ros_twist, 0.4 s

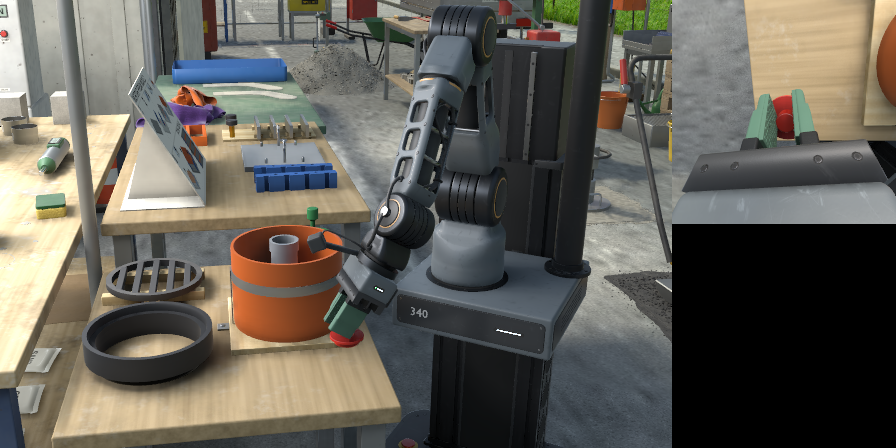R 447 -74 114, 37 -39 -84, -73 -68 0, 20. Base. Camera 1423 443 668, -83 -45 -33, -47 88 0

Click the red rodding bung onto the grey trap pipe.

twist: {linear: {x: -0.106, y: -0.123, z: 0.173}, angular: {x: -0.01, y: 0.00, z: -0.47}}
gripper: {position: 0.000}
cmd_vel: {linear: {x: 0.000, y: 0.000}, angular: {z: 0.000}}
